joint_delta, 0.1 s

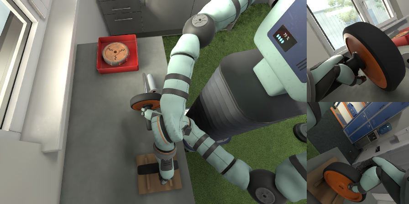R joints 82 -4 -77 43 100 -48 -16, 489 219 989, 18 -2 -98, 10 99 0, 30, tips 13 16 104, 18 58 106, 3 59 106. L joints 40 26 -68 82 -13 -31 103, 503 -26 886, 30 -47 -83, -85 27 -46, 0, tips 16 -29 105, 17 -35 76, 4 -25 65. Torso joints 365. Base. Camera 509 190 1521, -8 -38 -92, -97 23 -1

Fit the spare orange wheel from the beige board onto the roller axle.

R500500499501499500501483t501514497i500493498m500496498 L501502499503503499500501t500497500i500501499m501498491 B500500500
